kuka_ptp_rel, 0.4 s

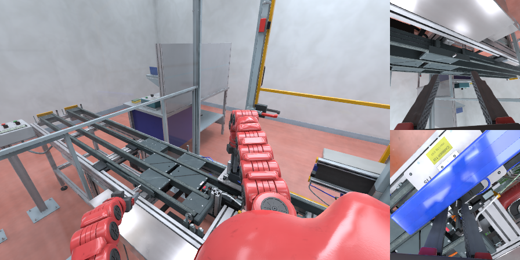R joints 86 35 -13 1 6 -35 -103, 362 -734 156, 1 -4 -100, -71 71 -3, 22. L joints -16 15 -27 20 -29 -26 -18, 624 -322 169, 55 -61 -56, 74 67 0, 56. Torso joints 638. Head -55 27. Camera 136 -79 705, 51 -73 -46, -82 -57 0

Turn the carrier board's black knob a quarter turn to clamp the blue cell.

R: PTP_REL {A1 -1.07, A2 0.00, A3 0.69, A4 -0.11, A5 -0.34, A6 0.03, A7 -0.44}
R: GRIP(0.0)
L: PTP_REL {A1 0.03, A2 0.03, A3 0.01, A4 -0.06, A5 0.03, A6 0.03, A7 0.11}
